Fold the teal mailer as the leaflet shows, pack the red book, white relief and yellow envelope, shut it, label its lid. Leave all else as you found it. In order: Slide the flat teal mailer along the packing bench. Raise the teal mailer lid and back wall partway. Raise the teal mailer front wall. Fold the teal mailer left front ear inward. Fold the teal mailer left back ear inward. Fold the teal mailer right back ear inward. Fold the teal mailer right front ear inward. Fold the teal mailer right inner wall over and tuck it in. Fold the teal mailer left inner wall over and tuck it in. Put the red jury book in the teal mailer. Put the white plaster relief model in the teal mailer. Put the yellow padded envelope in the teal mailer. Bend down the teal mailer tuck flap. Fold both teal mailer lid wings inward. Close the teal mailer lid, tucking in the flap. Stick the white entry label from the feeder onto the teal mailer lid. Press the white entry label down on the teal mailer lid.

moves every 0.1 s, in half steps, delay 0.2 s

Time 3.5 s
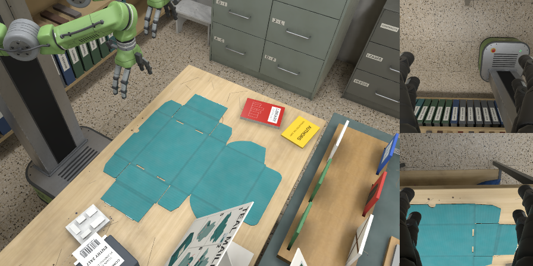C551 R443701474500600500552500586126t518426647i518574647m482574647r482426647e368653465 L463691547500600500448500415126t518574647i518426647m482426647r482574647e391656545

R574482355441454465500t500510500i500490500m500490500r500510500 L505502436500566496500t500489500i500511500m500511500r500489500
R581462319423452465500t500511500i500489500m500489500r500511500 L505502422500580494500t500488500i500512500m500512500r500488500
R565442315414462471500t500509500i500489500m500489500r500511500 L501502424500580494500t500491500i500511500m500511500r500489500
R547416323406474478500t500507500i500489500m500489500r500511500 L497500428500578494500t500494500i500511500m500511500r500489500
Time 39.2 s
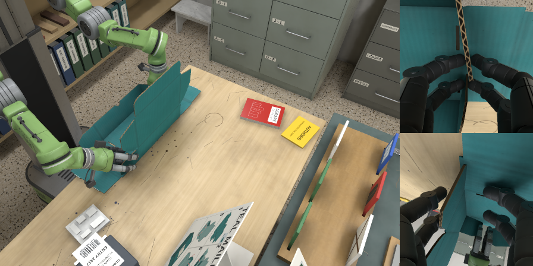C551 R443725407557567547421531553044t519469647i518529646m482531646r482469646e353682432 L467726474503600498555500583007t519513644i518490644m482490644r482509644e405675522

L500504500t500505501m500494501
Ri500509502 L498504502t500507501i500492501m500492501r500508501
Ri500510502 L498504502t500507501i500490502m500491502r500509502
Rr500503500 Lt500506501i500491502m500492501r500508502
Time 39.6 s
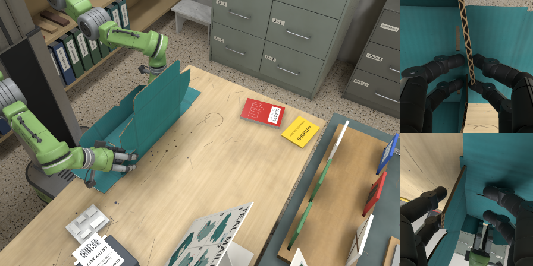C551 R443725406557567547421531552045t519469647i518529646m482531646r482470646e353682432 L467727474503600498555500583012t519515645i518488643m482486644r482513644e405676522

Ri500510502 L500504500t500505501i500493502m500494501r500507502
Ri500511502 L500512500t500503501i500496501m500496501
Rr500502500 L500518500i500497501
R496504506 L500514502
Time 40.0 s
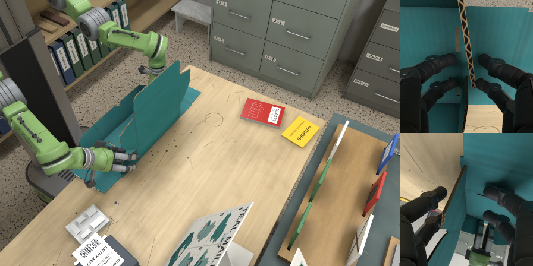C551 R443725406557567547421531552045t519469647i518529646m482531646r482470647e353682432 L467728474503600498555500583028t519523646i518478646m482478646r482522646e405676522

R494498508i500512502 L498508502
R496504508
R496512506r500502499 Li500497501
R496514506i500508501r500501499 L498508502t500501501i500497502
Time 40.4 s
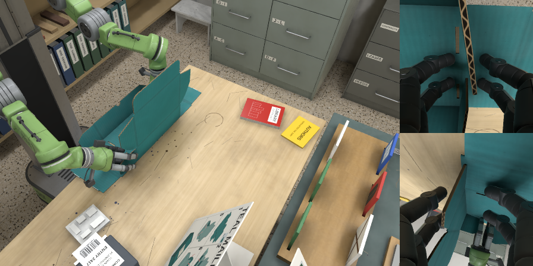C551 R443724407557567547421531553049t519469647i518533647m482531646r482470647e353683433 L468730474503600498555500583030t519524646i518478646m482476646r482523646e406676522

Ri500508501 Li500496502
R496514504 Lt499501501
Ri500508501
L498506502i500495502
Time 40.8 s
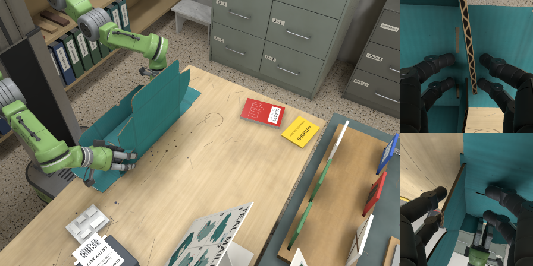C551 R442724407558567547421531553047t519469647i518531646m482531646r482469646e352683433 L468729474503600498555500583030t518523646i518478646m482476646r482523646e406676522

Ri500509502 L498496502
L498482502t500498500i500500501m500502500r500498500
Re498502502 L500474502t501495500i500505500m500504500r500496500e502498498
Ri500508502 L500474504500502500500t501494500i500507499m500504500r500496500
Rr500503500 L502476504t500495500i500507499m500504500r500496500
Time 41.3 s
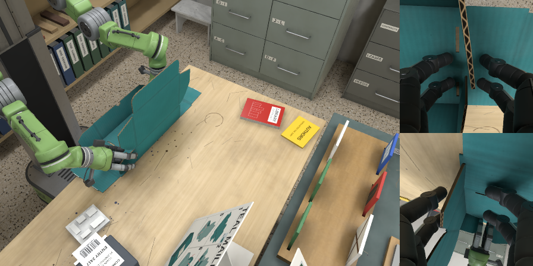C551 R442724407558567547421531553047t519469647i518531646m482531646r482469646e352683433 L468727474503600498555500583029t518521647i518477647m482478646r482522646e406676522

L502476504500502500500m500504500r500496500
L502486504t500496499i500506499m500505499r500495499
L500494502t500491497i500512496m500512496r500488496
Lt500499500i500501500m500501500r500499500
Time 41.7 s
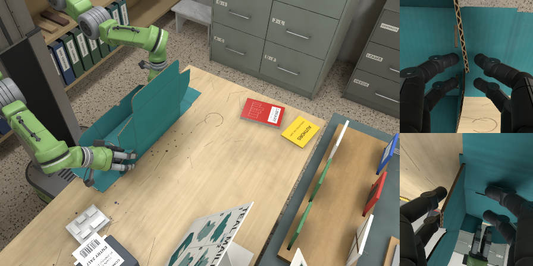C551 R442724407558567547421531553047t519469647i518531646m482531646r482469647e352683433 L468722475503600498556500583016t518516647i518484646m482483646r482517646e406675522

Lt500503501i500497501
Li500494502
Lt500497501i500502501m500501501r500499501
L498500498m500503501r500497501
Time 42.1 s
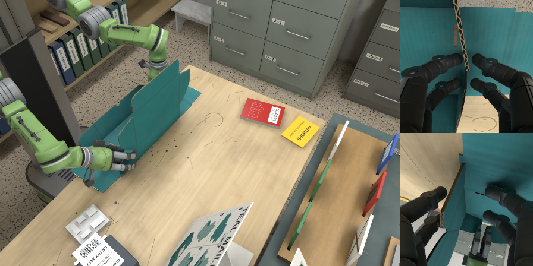C551 R442724407558567547421531553047t519469647i518531646m482531646r482469647e352683433 L468722475503600498557500583014t518515646i518485646m482485646r482515646e406674522

L496500496t500495500i500505500m500504500r500496500
Lt500494500i500505500m500505500r500495500
Lt500494500i500505500m500505500r500495500
Lt500494500i500505500m500505500r500495500
